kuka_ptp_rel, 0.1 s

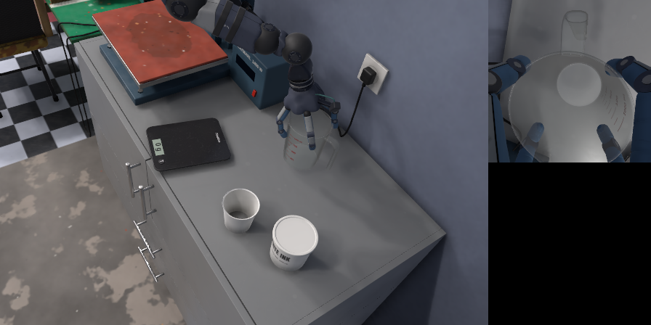R joints -46 23 61 0 -64 166, 351 363 143, 23 23 -95, -47 -83 -32, 118, tips 0 -68 147, 63 1 147, 0 66 146, -62 0 147. Torso joints 616. Base. Camera 884 -286 955, -49 41 -77, 54 84 10

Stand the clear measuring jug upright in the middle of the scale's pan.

PTP_REL {A1 0.23, A2 -4.48, A3 7.79, A4 -0.20, A5 -3.30, A6 -0.03}
GRIP(102.9)
